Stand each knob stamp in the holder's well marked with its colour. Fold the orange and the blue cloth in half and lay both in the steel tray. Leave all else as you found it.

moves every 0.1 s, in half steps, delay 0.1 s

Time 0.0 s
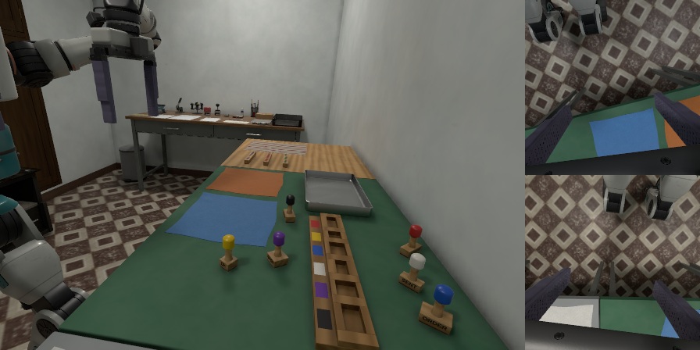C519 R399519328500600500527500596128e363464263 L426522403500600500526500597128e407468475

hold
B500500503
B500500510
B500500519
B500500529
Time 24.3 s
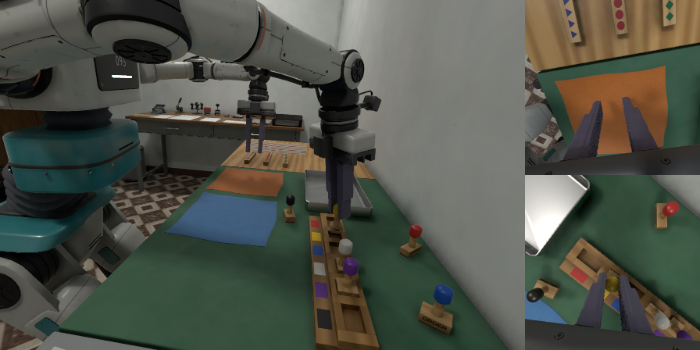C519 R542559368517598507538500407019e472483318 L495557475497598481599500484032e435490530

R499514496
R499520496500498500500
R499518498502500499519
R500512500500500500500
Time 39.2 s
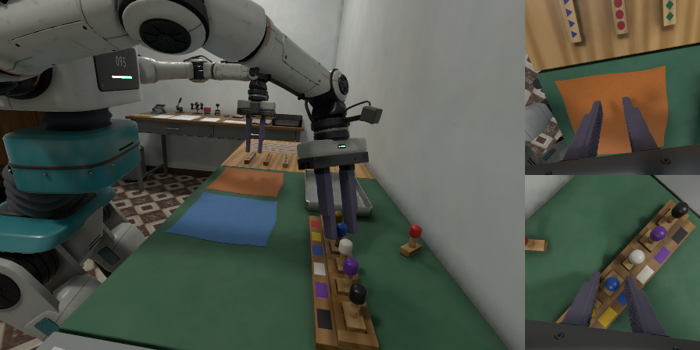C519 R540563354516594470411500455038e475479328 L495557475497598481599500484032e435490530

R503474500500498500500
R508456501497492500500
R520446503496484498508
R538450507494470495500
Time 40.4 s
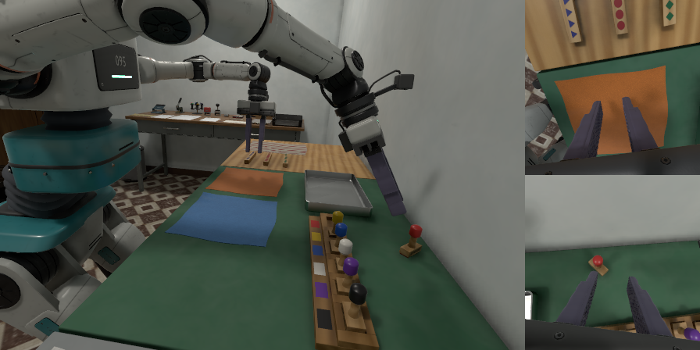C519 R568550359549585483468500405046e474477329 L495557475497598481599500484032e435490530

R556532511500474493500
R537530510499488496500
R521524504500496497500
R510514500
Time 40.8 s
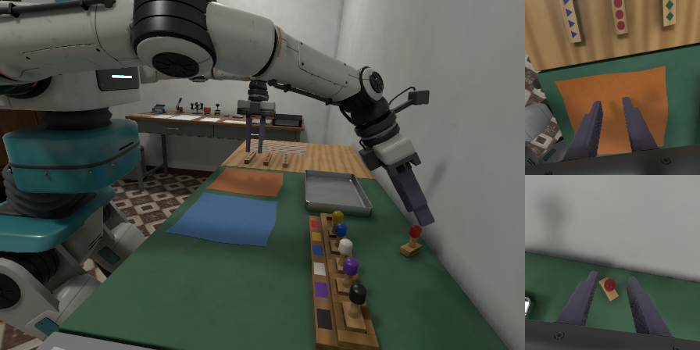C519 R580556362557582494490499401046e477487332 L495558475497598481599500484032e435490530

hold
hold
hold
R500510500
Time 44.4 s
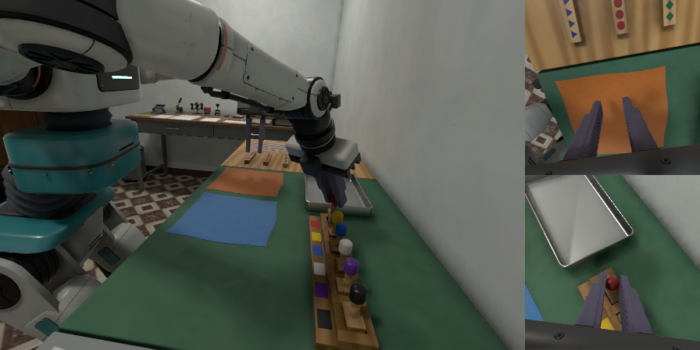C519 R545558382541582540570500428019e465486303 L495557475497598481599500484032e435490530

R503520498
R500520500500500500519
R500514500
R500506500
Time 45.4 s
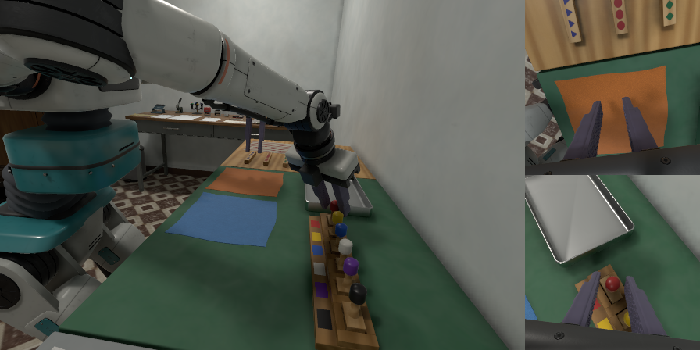C519 R545563381541582540570500428038e466488304 L495557475497598481599500484032e435490530

R500470500 L500502500
R500450503500498500500 L500504500
R493440508498496501494e496468501 L500506500
R478450521495492504500 L500508500
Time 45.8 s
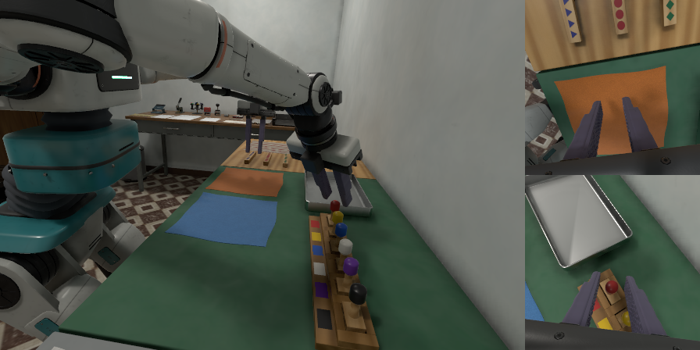C519 R545555382541582540570500429038e465486303 L495558475497598481599500484032e435490530

R459472538493486508500 L500510500
R440492557490478510500 L500514500
R427500569486472511500 L500514500
R422502576484470512500 L500516500
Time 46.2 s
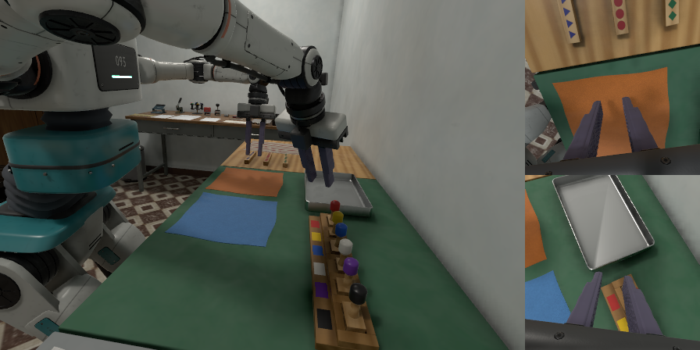C519 R532550393529588539580499441032e467479309 L495561475497598481599500484032e435491530

R420502574484470512500 L500518500
R422502573483470510500 L500520500
R420502574482470509500 L500518500
R422502573482470509500e517478577 L500516500
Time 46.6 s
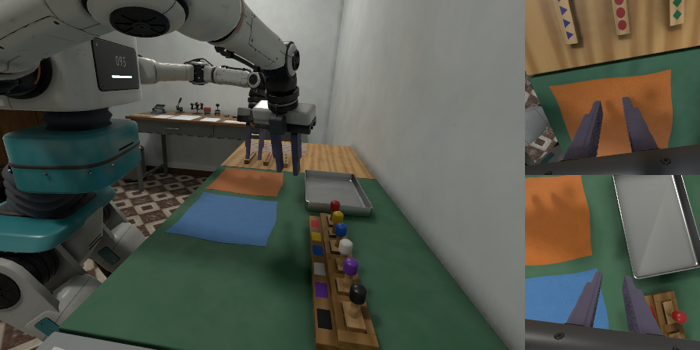C519 R517550408516593533591499458032e471477318 L495564475497598481599500484032e435492530

R424504572482470509500 L500516500
R427506569482472506500 L500514500
R433512565485476504500 L501510502
R445532553491484502500 L501508502
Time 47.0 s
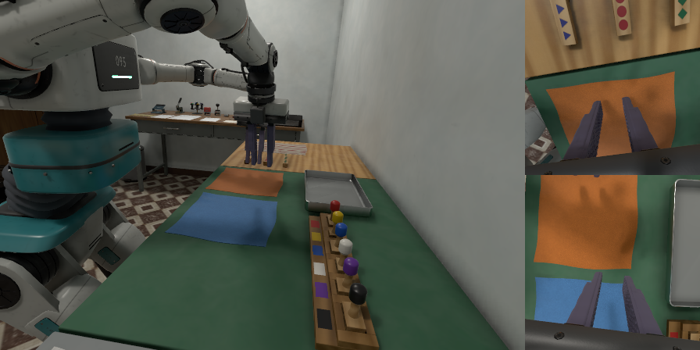C519 R499552425505598520598500480032e475473340 L495568475497598481599500484032e435494530

R455554543497492502500 L502506499
R463566537 L502504499
R469566533 L500502500
R476550525
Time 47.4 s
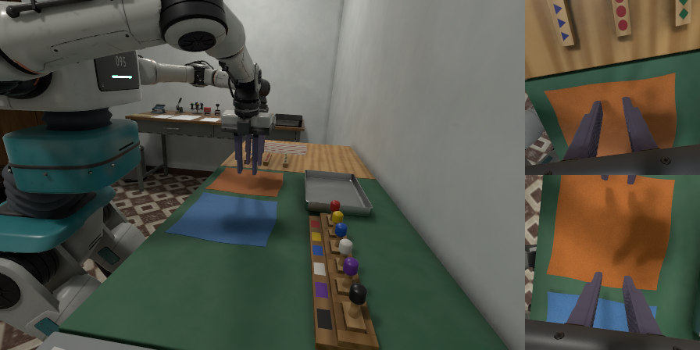C519 R491565433503598518599500484032e476478350 L495569475497598481599500484032e436494530

R485532516
R493514508
hold
L500500500
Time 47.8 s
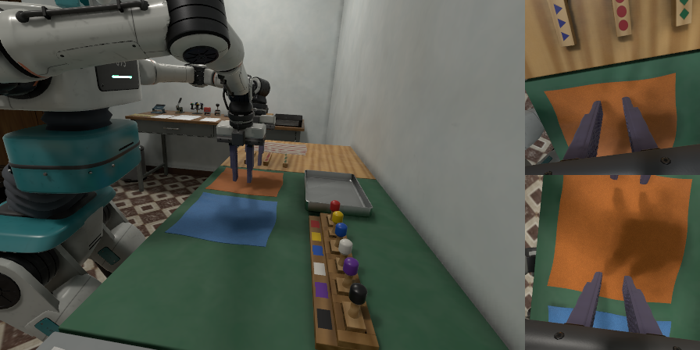C519 R488569436503598519599500484032e476480352 L495569475497598481599500484032e436494530

hold
R502502499 L500502500
R502512499 L500512500
R504524499 L502524499
R503530500 L503530500
R502528499 L503528500
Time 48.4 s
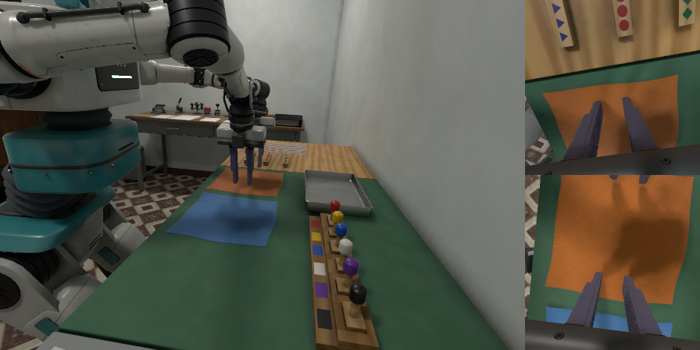C519 R489572435503598519599500484032e477483352 L495572475497598481599500484032e436496530

R500518500 L502518499
R500508500500500500468 L500508497500498500468
L500504500
R500504500 L498502501500500500500
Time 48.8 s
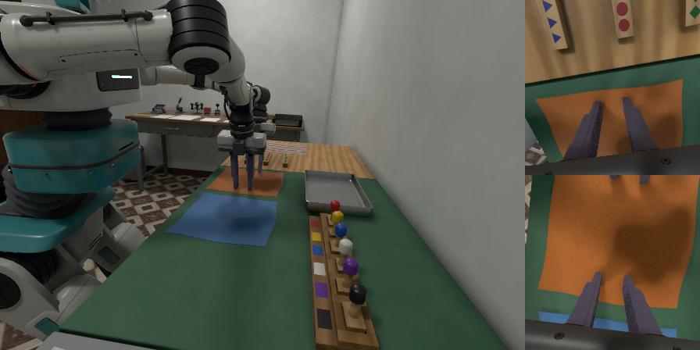C519 R489575435503598519599500484032e477484353 L496575475497598481599500484032e436497529

hold
L500502500
hold
hold
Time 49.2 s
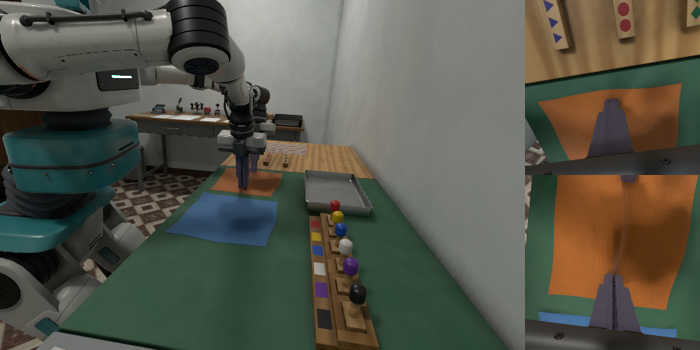C519 R489575435503598519599500484002e477484353 L495575475497598481599500484000e436497529

hold
L500500500500500500532
hold
L500498500
L500496500
L502490499
L502482499
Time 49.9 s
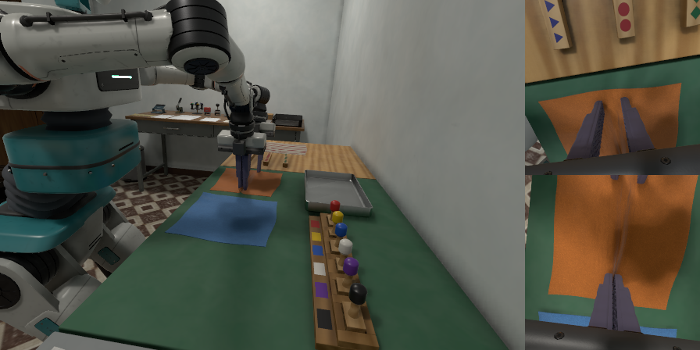C519 R489575435503598519599500484002e477484353 L495574475497598481599500484032e436496529

L500480500
L500482500
L500490500
hold
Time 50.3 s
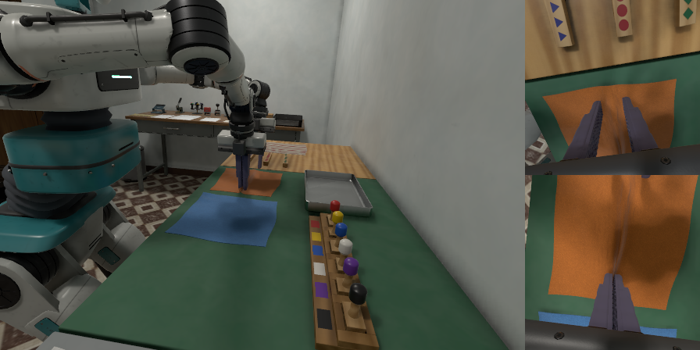C519 R489575435503598519599500484002e477484353 L495571475497598481599500484032e436495530

hold
L501508502
L501518502
L501524502e500504500
L500524500e500502500
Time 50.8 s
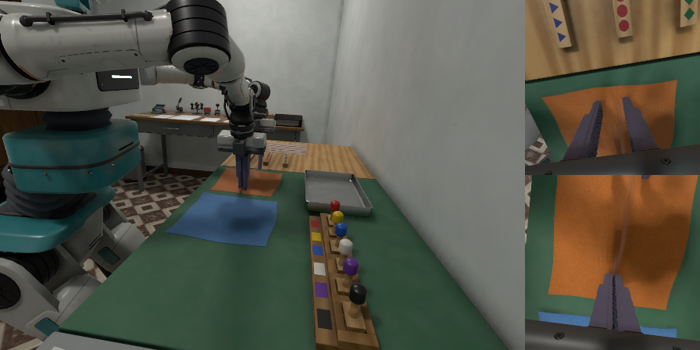C519 R489575435503598519599500484002e477484353 L496573475497598481599500484032e436496530

L500516500e500502500
L500506500500500500468e500502500
L500506500
hold
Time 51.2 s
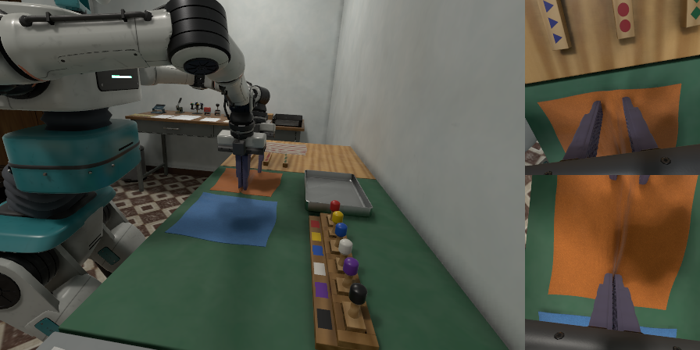C519 R489575435503598519599500484002e477484353 L496576475497598481599500484032e436496529

hold
hold
hold
hold
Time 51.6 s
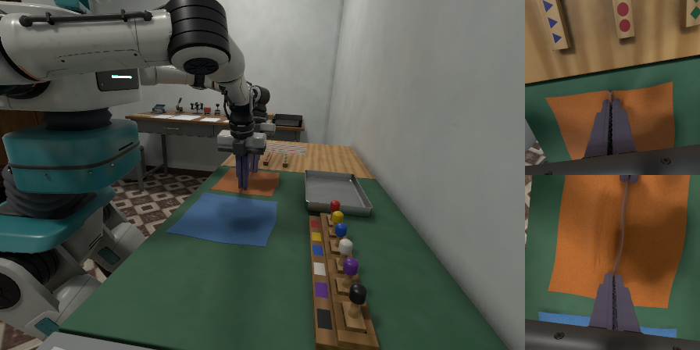C519 R489575435503598519599500484002e477484353 L496576475497598481599500484002e436496529

hold
R500492500 L500494500
R500474500 L500476500
R500444500e494462495 L500444500
R502418499e491450492 L500416500
R506404498499500498500 L506402498499500498500
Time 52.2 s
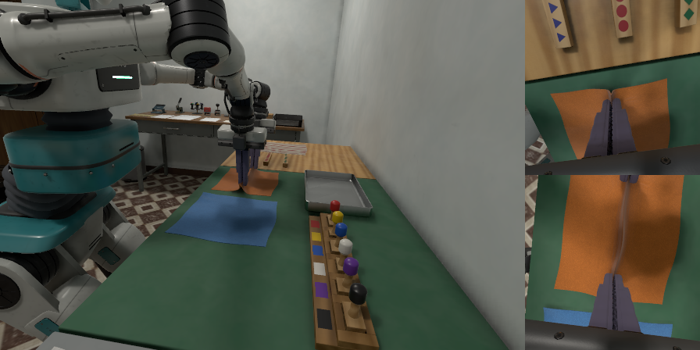C519 R489567435503598519599500484002e476477351 L496567475497598481599500484002e435493530

R516402495499500496500 L518400494499500496500
R543416488497498490500 L542416486500500490500
R570436477497498482500 L566436478498500484500e526472478
R591462472495500476500 L590460473498498477500e533482473
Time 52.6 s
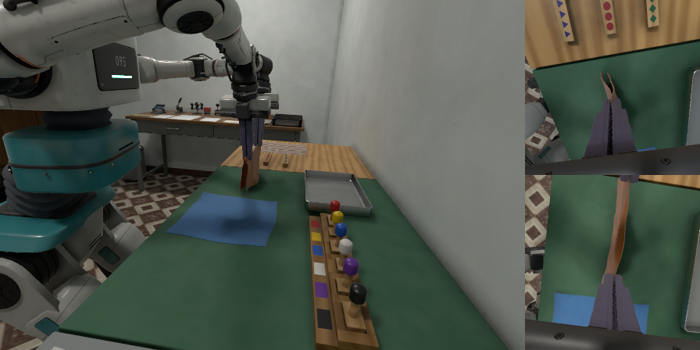C519 R496547433509598518599494485002e473469349 L502548473503598480599494484002e439486527

R606478468494500472500 L603474468496498471500e536494471
R611484468495498469500 L609484466495498469500e531496472
R612486466496498468500 L611486468495498469500
R611488465496498468500 L611488468496498468500
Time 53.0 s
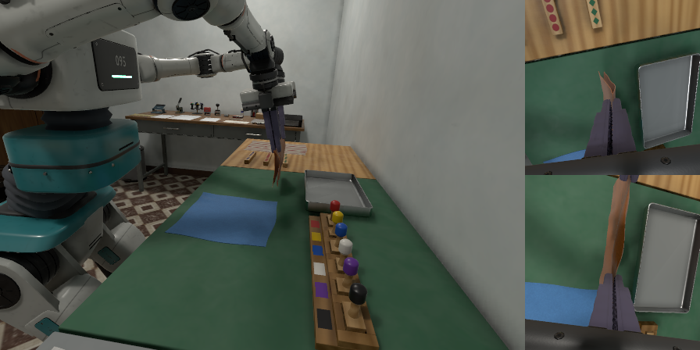C519 R515543427526596515596476486002e473467348 L521542467520596478596477486002e445485522

R611488468496500468500 L612490466495500466500
R610494470496500468500 L613496468495500466500
R612498469495500466500 L612498469495498464500e528514467
R612500469495500466500e504512509 L612502469495498464500
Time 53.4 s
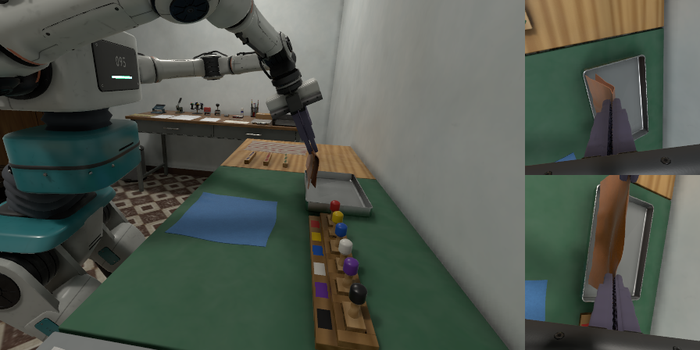C519 R543540419550586512587452488002e474470347 L548540459543586474587453488002e454488512

R611500472497500465500 L613500471495500464500
R611500472497500465500 L614502472495500464500
R607504473495498466500 L611504472495500464500
R595506477496498468500 L598506474496500468500
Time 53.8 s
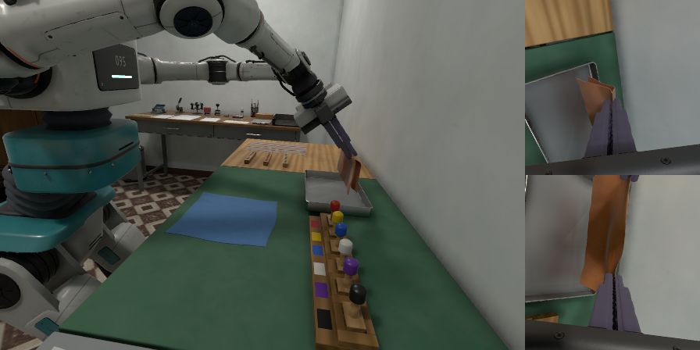C519 R564540413567574509574434489002e475473349 L569540453561574472575434489002e460492504

R577512480498500474500 L579514479495500474500
R543530488499500486500 L546530488497500482500
R507546500 L510546497500498493500
R468548507502500503500 L469548505501498504500
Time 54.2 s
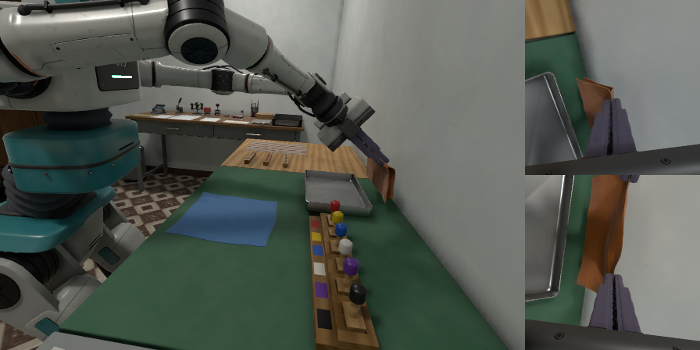C519 R581545409579561508561421492002e477483353 L586545448574560470561421491002e465501493

R437542509503500510500 L438544511502500509500e479498556
R422534508502500513500e497476480 L421536511501502512500
R417532512501500514500 L416532510501502514500
R421532511500500513500 L418532511502500513500
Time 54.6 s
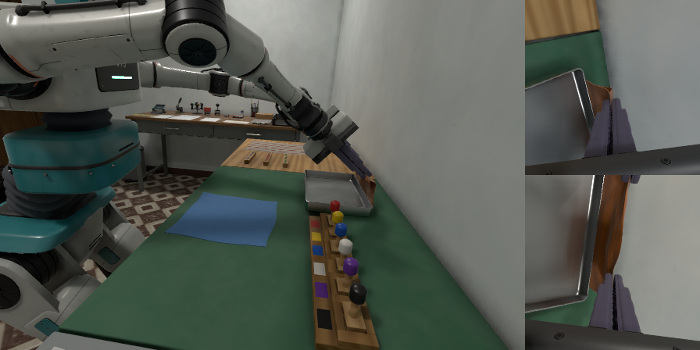C519 R569553411576565509565425491002e476480349 L575553450571564471565424491002e460501503

R428534511501502512500 L427536512501500512500
R442536509502502509500 L442536509500500510500
R455538506500500507500 L455538506500500507500
R462540503 L462540503502500506500
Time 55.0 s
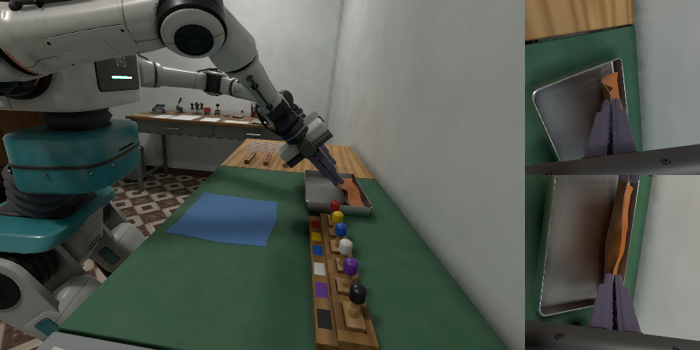C519 R553561413570571509571431490002e476479347 L558561453565570472571430491002e453502514

R466540505501500504500 L466540505
R472534506 L472534503501502504500
R480526503501500502514 L480528503500502503514
R488514501
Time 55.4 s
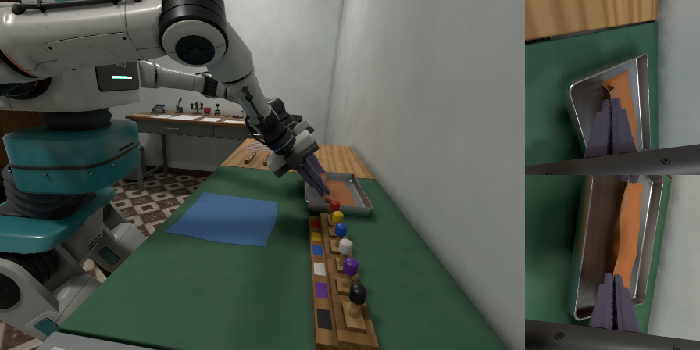C519 R546569414568573509573433490002e477482347 L552569453563573472573433489002e450504517

R497502500 L497502500
hold
R500498500 L500498500
hold
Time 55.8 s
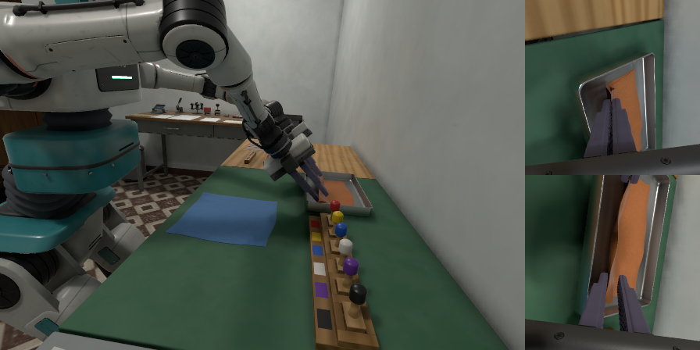C519 R545570414568573510573433489016e477482347 L551570453563573472573433490002e450504517

hold
hold
hold
hold
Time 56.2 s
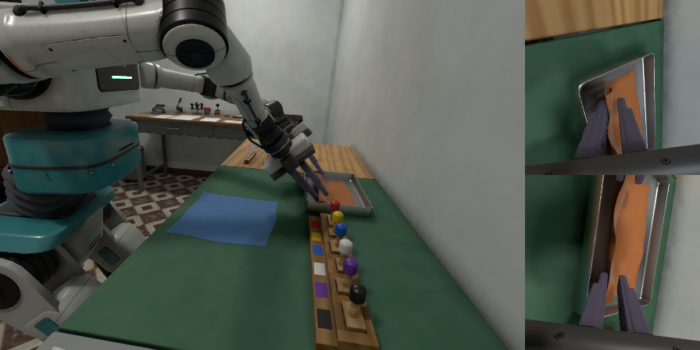C519 R545570414568573510573433489016e477482347 L551570454563573472573433490016e450504517

hold
R491490502 L491490502
R481478502e496476498 L480478503
R468466501501500504500 L468464501501500504500
R459460495500500510516 L459460495502500509516
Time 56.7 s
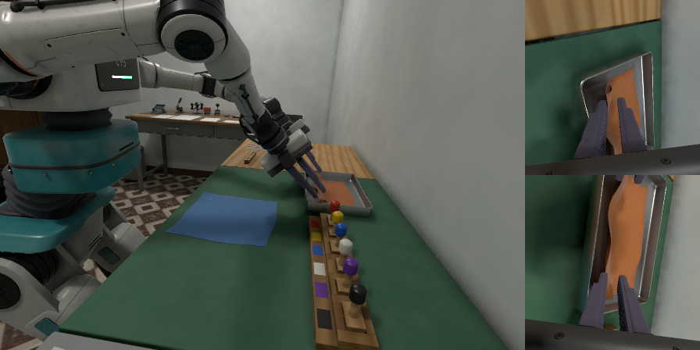C519 R542566414568573510573433489016e476480347 L548566454562573472573433489016e449503518

R455466483500502517500 L456468485503500518500e503468500
R453476473502502526500 L457476475505502526500e516462488
R448480467505502534500 L453480463505502534500
R443480460506502535500 L443480457505502536500
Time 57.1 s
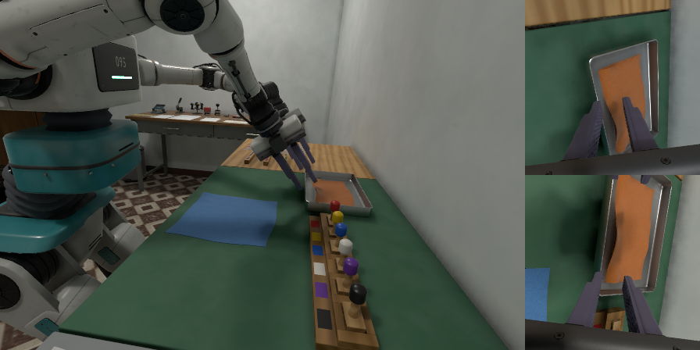C519 R531559409553584511584448487032e474471337 L537559449548584474585448487032e450495517

R430484453506502535500e484478435 L430482450506502535500
R417490445505502536500 L420490442506502535500
R411498437505502534500 L413498437504502532500
R409504435504500529500 L409506435504502529500
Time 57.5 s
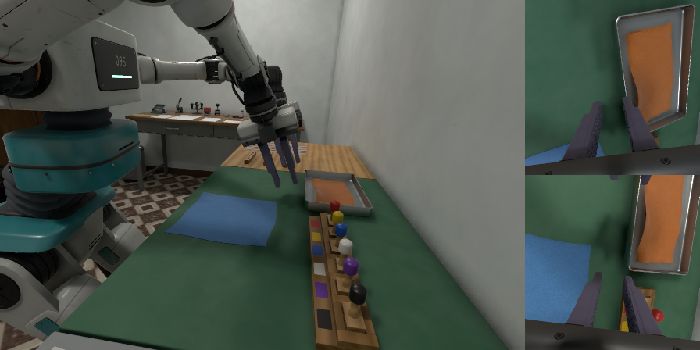C519 R516556399533593514594469484032e471468326 L523556438527593476594469485032e455490512

R407510435503500528500 L409508435505500526500
R407514435502500526500 L409510435503500525500e523494463
R415522439502500523500 L416520440504500522500e521500464
R424530444503500520500 L423530447503500518500e519508466
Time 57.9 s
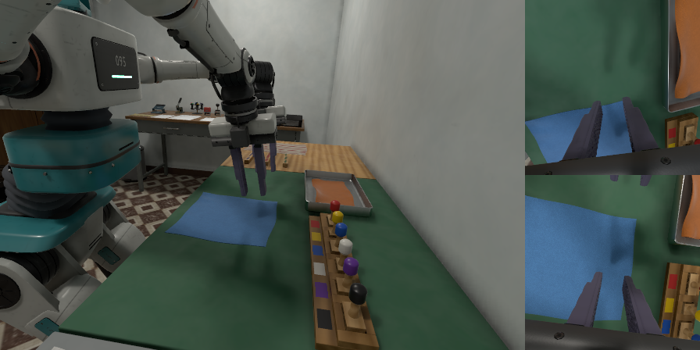C519 R496558385515597517598488484032e464469308 L503558424509597479598488484032e459489505

R431540451502500516500 L433538453502500516500e516512471
R441544457501500512500 L442540459500500513500
R457536469502500509500 L457534469500500507500
R474524482499500506500 L473524480501502504500
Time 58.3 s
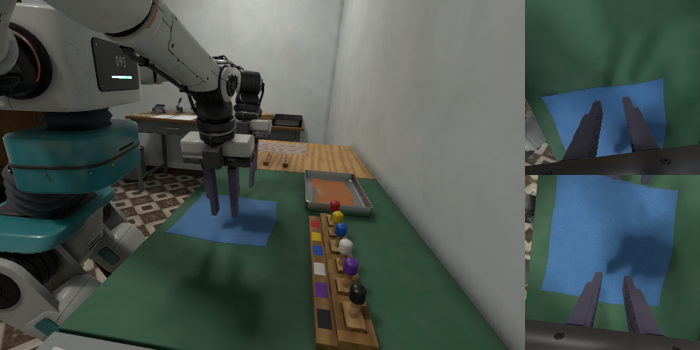C519 R482567375505598519599498484032e457475296 L489567415499598481599498484032e463491498

R488512491e498498497 L487512492
L496504498
R500498500
hold
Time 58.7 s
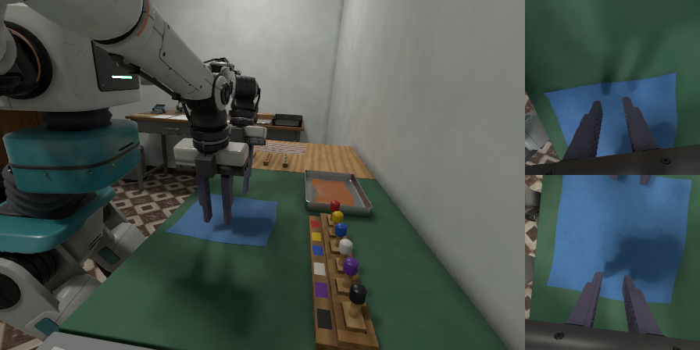C519 R480569374503598518599500484032e456476294 L486569413497598481599500483032e464493496

R500502500 L502502499
R502514499 L503512500
R503526498 L503524500500498500500
R503530498 L502532499
R502530499 L502530499
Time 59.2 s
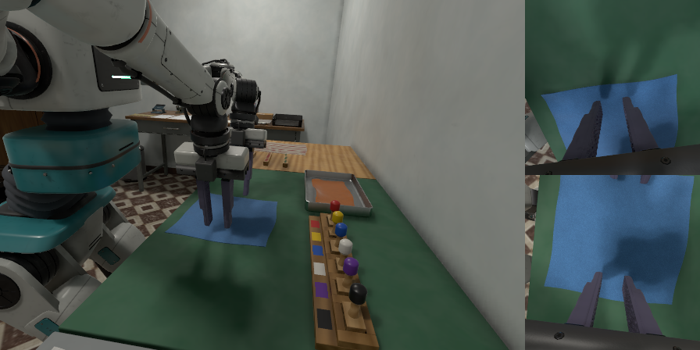C519 R480572373503598518599500484032e457477295 L487571413497598481599500484032e464495496

R500520500 L500520500
R500508500500500500468 L500508500500500500468
R500506500 L500504500
hold
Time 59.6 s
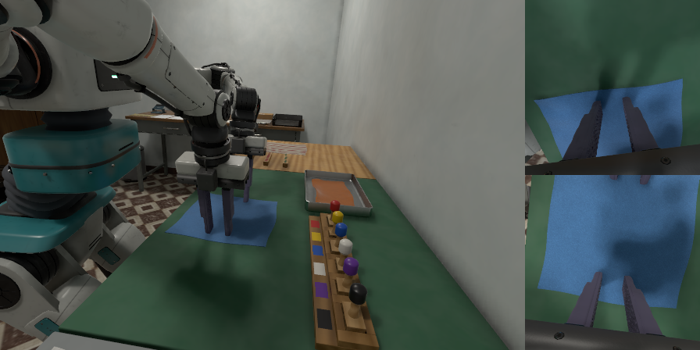C519 R480575373503598518599500484032e458479295 L487576413497598481599500484032e464497495

R500508500
hold
hold
hold
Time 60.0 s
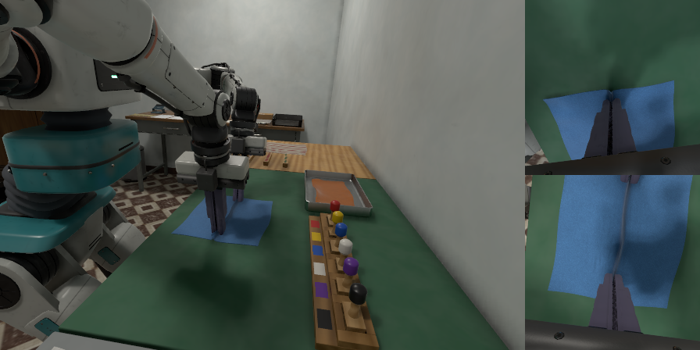C519 R480575373503598518599500484002e458479295 L487576413497598481599500484002e464497495

hold
R500494497 L500492500
R500476497 L500474500
R500444500 L501442502
R501418502e478460491 L501416502e498452504
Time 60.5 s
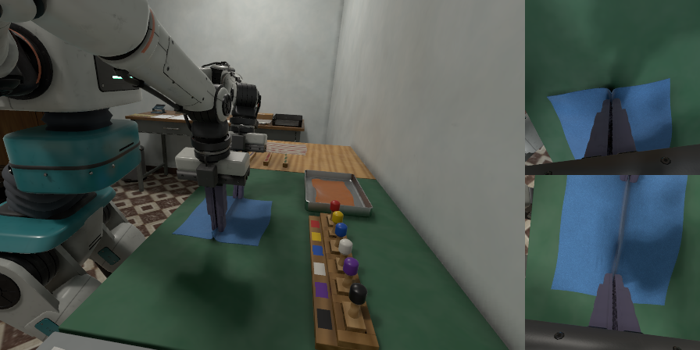C519 R480570373504598519599500484002e456477294 L487569413497598481599499484002e464494496

R507404502e479454496 L505404504e495446504
R518402507500500497500e484458502 L518402507500500497500e491450504
R540416517498500491500 L540416517498500491500
R565436527496500485500 L565436527498500484500
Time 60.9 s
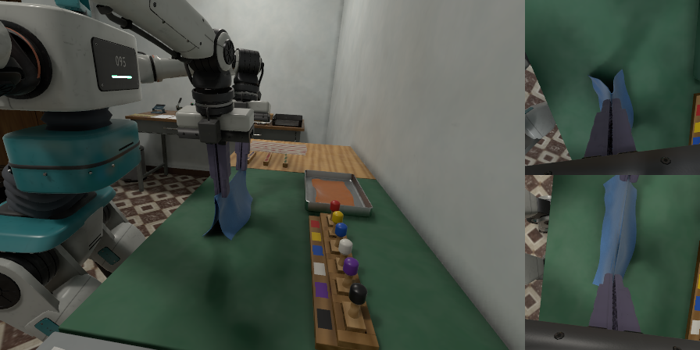C519 R485549375507598519599496484002e453468295 L491549415501598481599496484002e463484497

R586462536494498479500 L586460536497498480500
R600478540495498476500 L598480542498498477500
R605486544495498474500e534484559 L604488542495498474500e488500521
R607488543497500472500e531488559 L605488544497498472500e490500520
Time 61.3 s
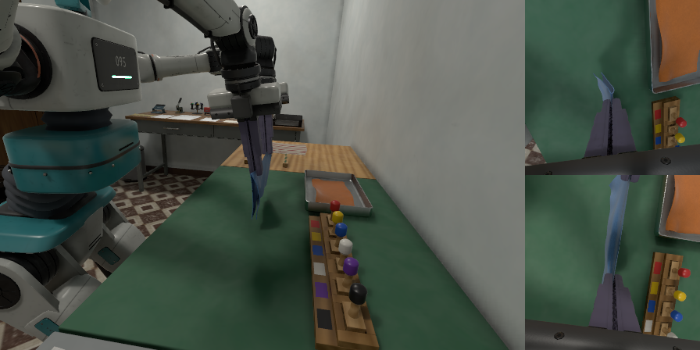C519 R502543382519597515597483485002e458464303 L509543422514597479597482485002e461483500

R607488543499500471500e530494557 L604486542497500472500e492504516
R608490542499498471500e529500559 L604488542495500474500e495510514
R610492540496498471500e527504560 L605492541496498471500e497514510
R610496538496500471500e527508560 L607494537496498471500e500516503
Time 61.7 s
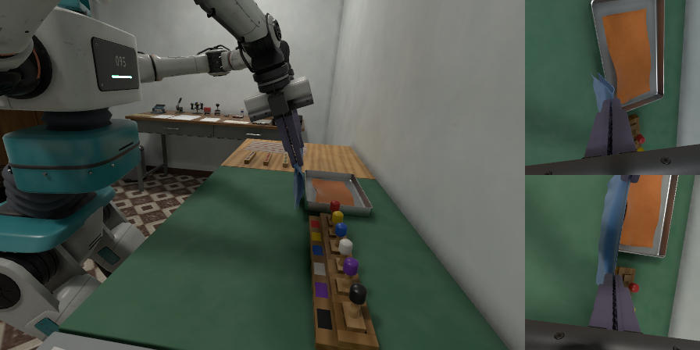C519 R525541392538591513592463487002e465463316 L531541431533591476592463486002e459484503

R611498535496500468500e524512559 L608496534497498470500e504518499
R611500532496500468500e523518558 L608498532496498468500e506522495
R611500532496500468500e523524560 L610500530496500468500e507526492
R613500531495500466500e521530562 L610498530496500468500e511528484
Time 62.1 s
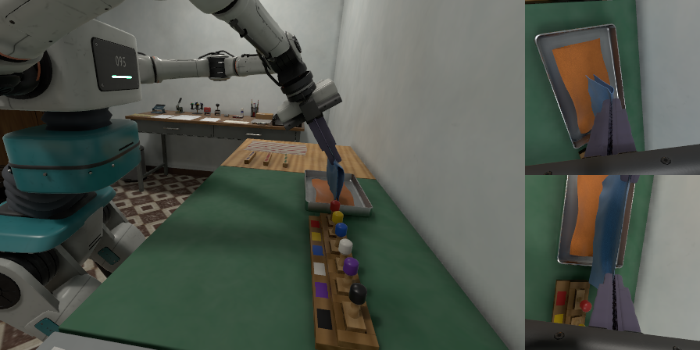C519 R549540399557582510582444488002e471465330 L555540439552581474582444488002e460488503

R613500531497498465500e521536564 L610498530495500466500e512532479
R608500532498498467500 L607498530493500468500
R596504528497498472500 L596502526494500472500
R577512523498500477500 L577510520496500478500
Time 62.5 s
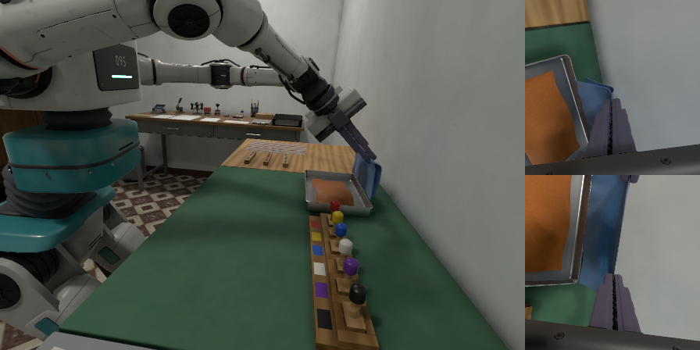C519 R575540407575566508566426491002e476476348 L581540447570565470566425491002e464496496

R544530515498500484500 L544528512498498487500
R509546508 L508544507
R470548507501498504500 L469546505500500503500
R439542508503498510500 L439542508502500509500e477496557
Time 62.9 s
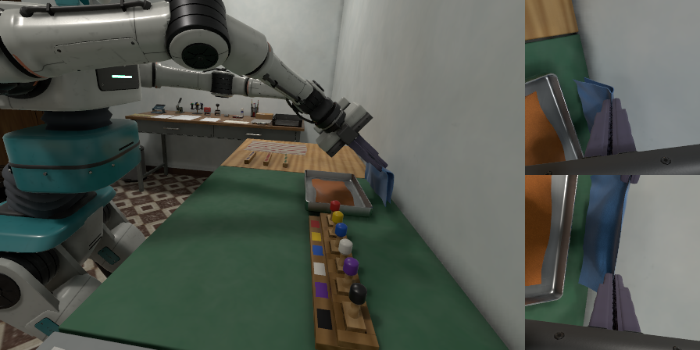C519 R578548410578562508562422491002e477482352 L584548449573561470562422492002e464502496

R422536508502500513500 L420534510502500513500e471486564
R417532509501500514500 L416530510501502514500
R421532511501500512500e498480491 L420532510501502514500
R427534509501502512500 L427536509501500512500
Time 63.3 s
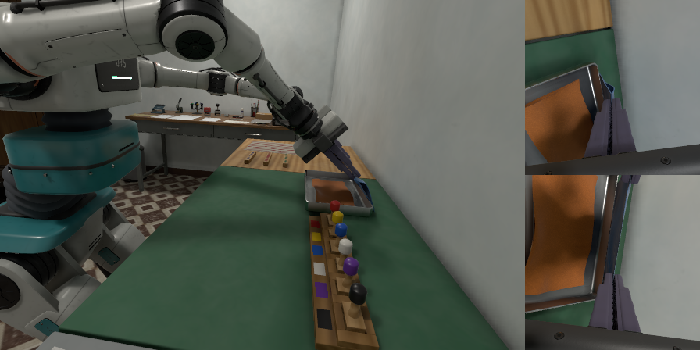C519 R561555412573568509569428490002e476478347 L566555451567568471569428490002e457500509

R442536509500500510500 L440536507502500509500
R455538506500500507500 L454538505500500507500
R464542505501500504500 L464540505
R468542504501500504500 L466540505501500504500
